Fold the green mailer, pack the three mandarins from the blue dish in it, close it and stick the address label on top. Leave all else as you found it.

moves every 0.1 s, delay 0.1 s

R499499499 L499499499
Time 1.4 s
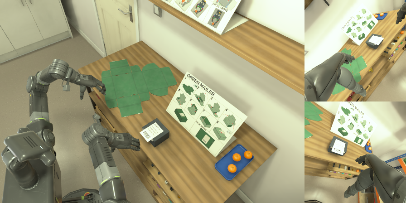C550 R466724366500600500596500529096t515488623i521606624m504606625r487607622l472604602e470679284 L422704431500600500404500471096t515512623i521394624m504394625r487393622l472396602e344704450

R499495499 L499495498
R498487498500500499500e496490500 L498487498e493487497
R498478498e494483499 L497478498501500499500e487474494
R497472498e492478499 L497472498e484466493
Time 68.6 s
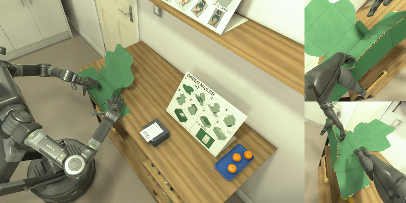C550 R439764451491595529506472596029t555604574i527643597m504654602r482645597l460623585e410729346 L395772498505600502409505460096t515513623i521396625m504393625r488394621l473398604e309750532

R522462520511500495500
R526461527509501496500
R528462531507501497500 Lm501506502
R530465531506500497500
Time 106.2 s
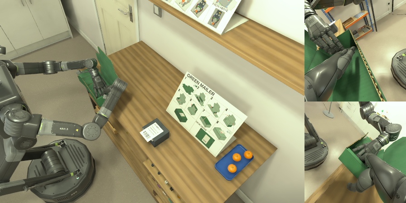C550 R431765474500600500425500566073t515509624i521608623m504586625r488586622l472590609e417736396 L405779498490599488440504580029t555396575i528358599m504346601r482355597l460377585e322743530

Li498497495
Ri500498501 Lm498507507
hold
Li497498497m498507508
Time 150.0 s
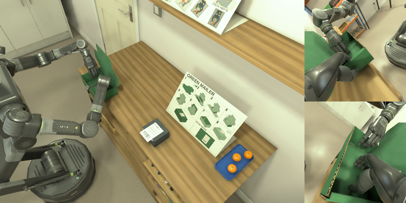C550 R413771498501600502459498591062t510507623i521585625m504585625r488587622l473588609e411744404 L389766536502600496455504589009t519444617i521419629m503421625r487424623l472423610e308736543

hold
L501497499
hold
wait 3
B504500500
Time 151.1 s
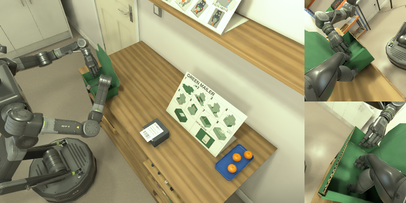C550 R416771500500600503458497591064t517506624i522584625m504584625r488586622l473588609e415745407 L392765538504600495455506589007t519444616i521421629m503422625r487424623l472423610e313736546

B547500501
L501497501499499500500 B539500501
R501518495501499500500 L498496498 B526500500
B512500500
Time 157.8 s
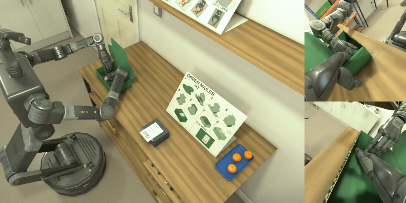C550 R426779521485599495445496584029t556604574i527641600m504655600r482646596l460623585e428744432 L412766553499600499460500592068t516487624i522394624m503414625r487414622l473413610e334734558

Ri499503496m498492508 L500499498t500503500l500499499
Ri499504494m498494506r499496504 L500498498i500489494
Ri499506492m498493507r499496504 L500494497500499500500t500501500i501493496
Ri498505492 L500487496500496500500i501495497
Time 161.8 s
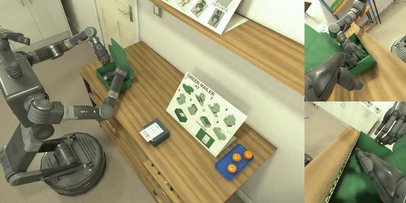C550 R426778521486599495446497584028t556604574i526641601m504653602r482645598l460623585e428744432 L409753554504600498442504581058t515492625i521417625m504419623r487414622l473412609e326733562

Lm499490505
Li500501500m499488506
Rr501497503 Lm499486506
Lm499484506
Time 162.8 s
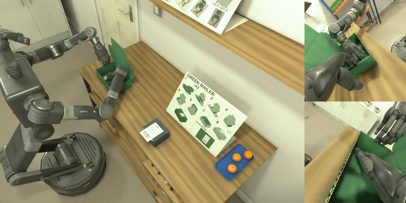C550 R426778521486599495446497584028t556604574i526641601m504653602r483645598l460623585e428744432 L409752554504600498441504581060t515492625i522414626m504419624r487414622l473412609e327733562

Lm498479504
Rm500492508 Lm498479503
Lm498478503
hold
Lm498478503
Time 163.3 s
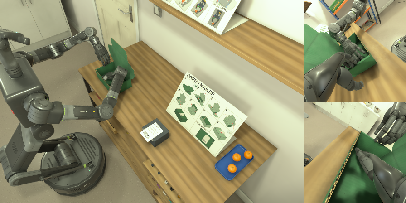C550 R426778521486599495446497584027t556604574i526641601m504653602r483644598l460623585e428744432 L408752554504600498441504581060t515492625i522414626m504418624r487414622l473412609e326733562

hold
R500506497r501498502 L501515498m498477503
R501503496m500493507 L501511498
R503497493495500499500 L501504498m498477502
R506489488 L501495497
R510479482r500498502 L500484497502498502500i499501500m500503500
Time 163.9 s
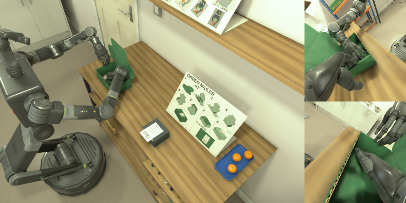C550 R426777520486599493446498584027t556604574i526641601m504653603r483644598l460623585e429744432 L408753554502600498441502581069t515492625i522414626m503402627r487414622l473412609e327733562

R514470475498501499500r499501499 L495479495501495500500m501516499
R517465470m500504497r499502498 L490481494500491499500m502517499
R518467468501504499500m500506494 L486486492499486498500
R516472470503507499500i500499500m500505494 L485489492498483498500
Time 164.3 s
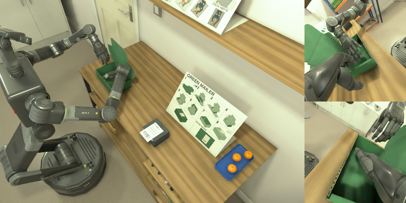C550 R432767511487599491447501585025t556604574i526641601m504648608r483643599l460623585e434741425 L407746553501600499436501577064t515492625i521414626m503410626r487414622l473412609e325731563

R511479472504512498500i500503496m500503496r500501499 L484491491498481498500
R507484475506515498500m500503496 L483491490498480497500e469503505
R505487477507517497500m500503496 L482492489498480497500
R504488479508518497500 L482492489498480497500
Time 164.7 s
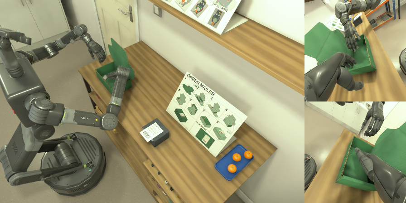C550 R437757499489599501464495593026t556604574i526640601m504651606r483645597l460623585e437742407 L400742549506600498416506555062t515492625i521414626m504414626r487414622l473412609e310733565

R503489481508518497500 L483492490498480497500
R503490482508518497500 L483492490498480497500
R503490484508518497500i500499500 L483492490498480498500
R503489485508518497500i501503496 L484492491499482498500
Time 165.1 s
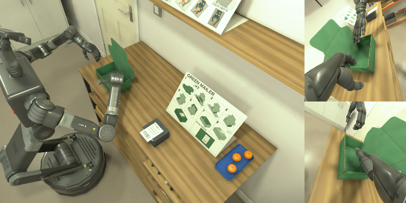C550 R439753493495599513485486598026t556604574i526641600m504650606r483645597l460623585e435744396 L394739546510599497406511532062t515492625i521415626m504414626r487414622l473412609e302734566

R503489486508518498500 L487494492499485498500
R504490487508518497500 L491495494499490498500
R504490489507518497500 L495498497
R505489490507518497500
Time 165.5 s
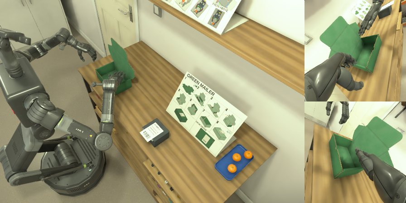C550 R441749488503597525510475596026t556604574i527641601m504650606r483645597l460623585e432746386 L389737543514599498402514511062t515492625i521415626m504414626r487414622l473412609e295733566

R505489492508518497500i500499500
R506490492508519497500i500503496
R506490493508518497500i500503496
R507489494508518497500
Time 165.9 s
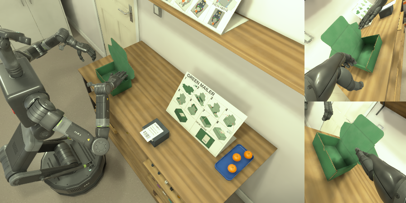C550 R444744485515593533533464587025t556604574i526639602m504650606r483645597l460623585e428750381 L389737543514599498402514510062t515492625i521415626m504414626r487414622l473412609e295733566

R508489496508518496500
R508489497507517497500
R507491498505514497500
R505494498503509498500
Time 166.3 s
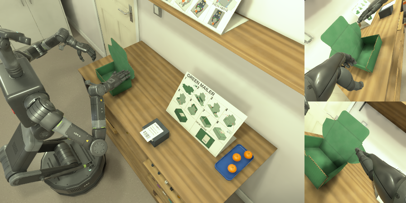C550 R447740483528588538551453572026t556604574i526640601m504650606r483645597l460623585e424755383 L389737543514599498402514510062t515492625i521415626m504414626r487414622l473412609e295733566

R502497499502505499500
hold
hold
R500500499
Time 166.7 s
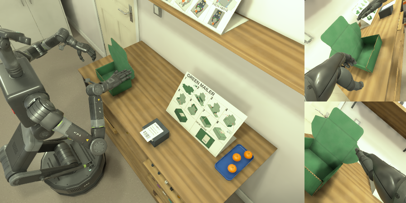C550 R449738483532587538557450565026t556604574i526640601m504650606r483645597l460623585e422757386 L389737543514599498402514510062t515492625i521415626m504414626r487414622l473412609e295733566

Ll500500501
Lt500501500i501498500r500501500
Lt500507500i501492500m500496500r500510499l501505501
Lt500514500i502485500m501488500r501532485l504527498
Lt500517499i502484499m502483500r502544461l506544480
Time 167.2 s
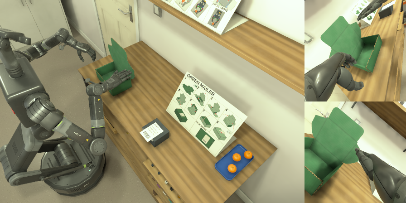C550 R449738483533587538557450565026t556604574i526640601m504650606r483645597l460623585e422757386 L389737543514599498402514510066t515493625i521412626m504413626r487416621l473413610e295733566

Lt500514498i502491499m502484499r502532452l505542456
Li501495498r501514464l501521456
hold
Li500497499m500499500r501500496l500498490
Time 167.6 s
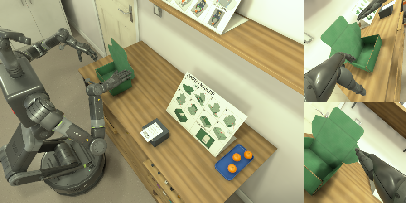C550 R449738483533587538557450565026t556604574i526640601m504650606r483645597l460623585e422757386 L389737543514599498402514510096t515511623i523397625m506395625r489460574l478463571e295733566

Lr501500498l501500496
Ri501504495m500505494 Lr500500496
Rt504497502i500502498 Lr500500497
Rt519479513i499492508m500495504r500489510l500497503
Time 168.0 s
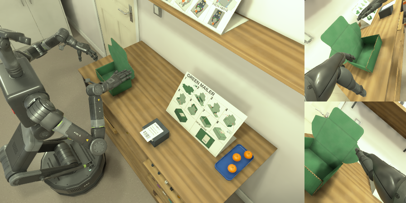C550 R449738483533587538557450565026t556604574i526641600m504651605r483645597l460623585e422757386 L389737543514599498402514510096t515513623i523394624m506394625r490460568l479461560e295733566

Rt521451531i498482516m501482514r502447523l503476516
Rt498423544i498472520m502467519r506407502l512435513
Rt454410539i498473516m502466514r507412462l517422482
Rt441428521m501473507r505449447l513444459
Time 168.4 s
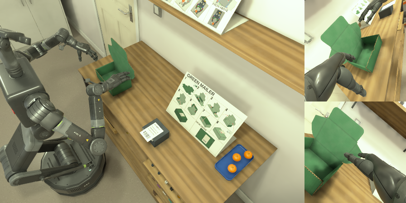C550 R449738483533587538557450565053t576561603i525624615m505634619r485591620l465595602e422757385 L389737543514599498402514510096t515513623i523394624m506394625r490460567l479461560e295733566

Rt458463505i500494503r502487464
Rt484483497l504499484
Rt492493498m500498500r500500497l502500495
Rl501500498 B500498500
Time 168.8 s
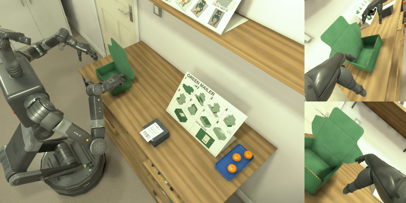C550 R449738483533587538557450565096t521493625i524605624m506607626r490540567l478539561e422757386 L389737543514599498402514510096t515513623i523394624m506394625r490460567l479461560e295733566

B501494499
B503487497
B504480495
B505474494
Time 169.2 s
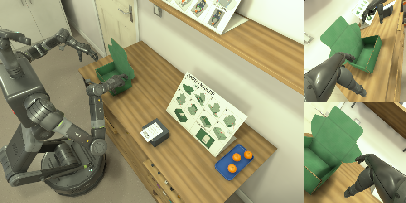C550 R450738481533587538557450565096t515488623i524606624m506606626r490540566l479539560e424757383 L390737541514599498402514511096t515513623i523394624m506394625r490460567l479461560e297733564

B507468493
B508462491
B509457490
B509452489
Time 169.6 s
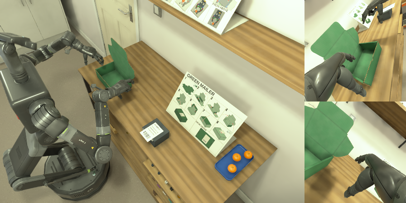C550 R462738469534587537558450564096t515488623i524606624m506606626r490540566l479539560e433757372 L403737530514599498402514513096t515513623i523394624m506394625r490460567l479461560e310733556

B510446488
B511442487
B512439486
B513435485
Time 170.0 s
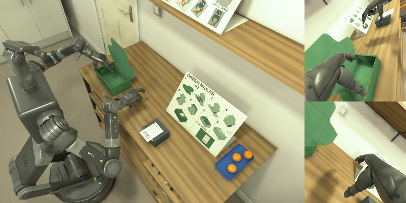C550 R479738449535587536561450562096t515488623i524606624m506606626r490540566l479539560e447757353 L422737512514599497402514516096t515513623i523394624m506394625r490460567l479461560e330733541

B514431484
B514429484
B514428484
B514428484
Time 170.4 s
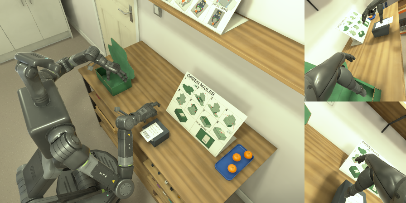C550 R501738422536587534563450559096t515488623i524606624m506606626r490540566l479539560e464757328 L447737488514599497403514521096t515513623i523394624m506394625r490460567l479461560e356733521

B514426483
B514427483
B514427483
B514428484
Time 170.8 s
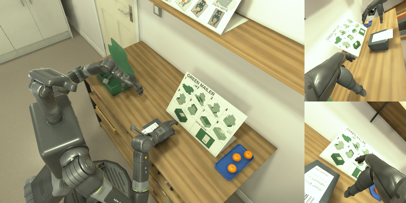C550 R522738392538587533566450556096t515488623i524606624m506606626r490540566l479539560e481757300 L472737460514599496404514525096t515513623i523394624m506394625r490460567l479461560e383733498

B514430484
B513433485
B512436485
B512440486
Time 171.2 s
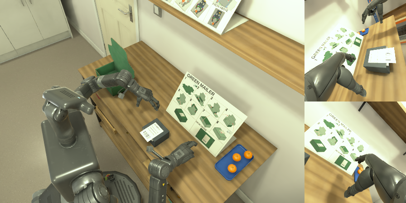C550 R542739362539587531569450552096t515488623i524606624m506606626r490540566l479539560e497757272 L495737432513599496406514530096t515513623i523394624m506394625r490460567l479461560e408733474

B511443487
B511447488
B510452489
B508458491
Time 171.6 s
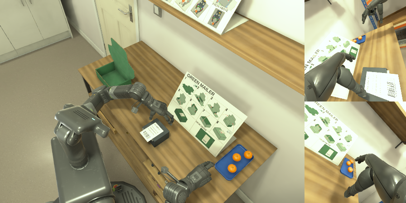C550 R557738336541587529571450550096t515488623i524606624m506606626r490540566l479539560e508757248 L513737409513599495407514534096t515513623i523394624m506394625r490460567l479461560e427733454

B507464492
B506470493
B505476494
B504481496
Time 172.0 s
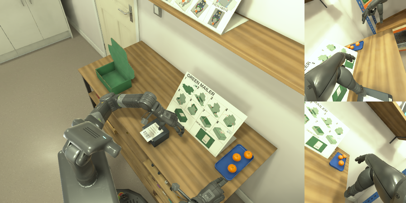C550 R567739318541587528572450548096t515488623i524606624m506606626r490540566l479539560e516757231 L525737392513599495408514536096t515513623i523394624m506394625r490460567l479461560e441733439

B503488498
hold
hold
hold
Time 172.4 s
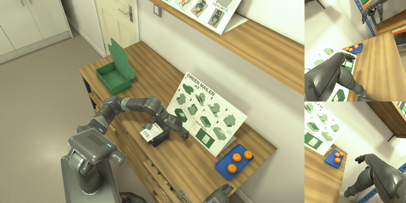C550 R570739313541587528573450547096t515488623i524606624m506606626r490540566l479539560e518757228 L528737387513599495408514537096t515513623i523394624m506394625r490460567l479461560e443733436

hold
hold
hold
hold
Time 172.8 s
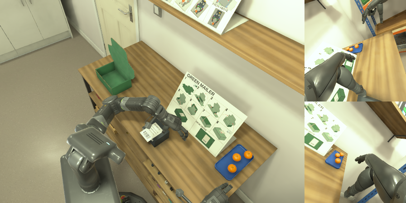C550 R569738314542587528572450547096t515488623i524606624m506606626r490540566l479539560e517757228 L527737388513599494408514537096t515513623i523394624m506394625r490460567l479461560e443733436

hold
hold
hold
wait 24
L510500494500498500500t500497501i500507501m500503500
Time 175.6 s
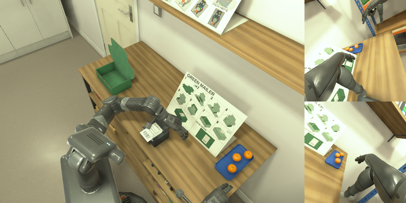C550 R569738314542587528572450547096t515488623i524606624m506606626r490540566l479539560e517757228 L527737388513599495408514537096t515513623i523394624m506394625r490460567l479461560e443733436

L521501489500496501500t500492501i500513501m500509500
L536503482501493502500t500488501i500515501m500513500
L545503477501492502500t500489500i500512500m500513500
L550504474501491502500t500488500i500506500m500511500
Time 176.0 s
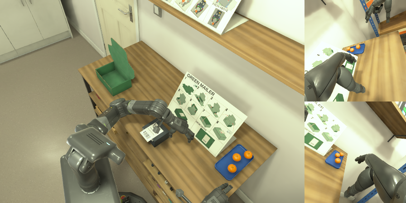C550 R569738314542587528572450547096t515488623i524606624m506606626r490540566l479539560e517757228 L538738383511599496405512530081t515503624i523408625m506404625r490460567l479461560e453735433

L550504474501490502500t500494500i500504500m500505500
L550504474500490501500m500501500
L550503474500490501500t500494500i500504500m500502500r500500499l500499499
L550503474501490501500t500498500i501500500
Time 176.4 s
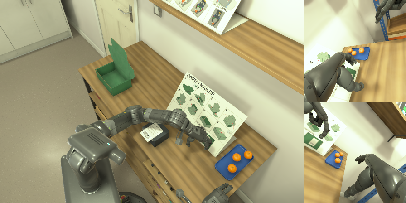C550 R569739314542587528572450547096t515488623i524606624m506606626r490540566l479539560e517757228 L558740373508600497402509518067t515495624i523414625m506411625r490460567l479461560e475735421

L551503474501490501500t500496500i500501500m500503500
L551504474501491501500t500501500i500498500m500501500l500500501
L550504475501491501500i500499500
L550504474500490501500
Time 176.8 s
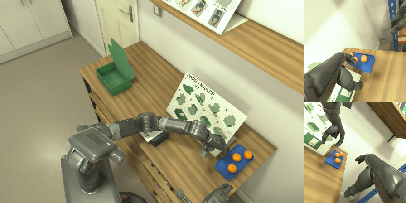C550 R569739314542587528572450547096t515488623i524606624m506606626r490540566l479539560e517757228 L582742361505600500400505503063t515492624i524414625m506414625r490460566l478461560e495729401

L549505476500490501500
L545512483500492500500
L539519492501494500500e517477469
L528523502e510481484
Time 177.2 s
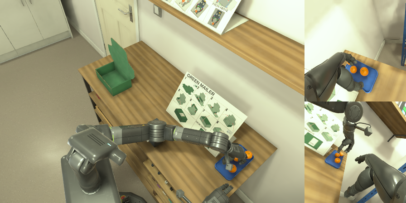C550 R570739314542587528573450547096t515488623i524606624m506606626r490540566l479539560e517757228 L601747353502600500400502492064t515493624i524414625m506414625r490460566l478461560e506720384

L517520509e505489494
L507514508e501498499
hold
hold
